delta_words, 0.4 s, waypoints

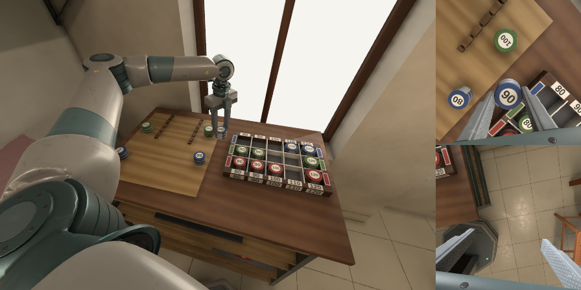R 517 295 68, 0 100 0, 82 0 -57, 128. L 12 464 590, 0 100 0, 79 0 61, 51. Base. Head 35 43. Camera 579, 0 69 72, 100 0 0

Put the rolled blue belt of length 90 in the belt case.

R right 0 tipaway 0 L right 119 up 1 near 6 cw 1 close 10 B500500500
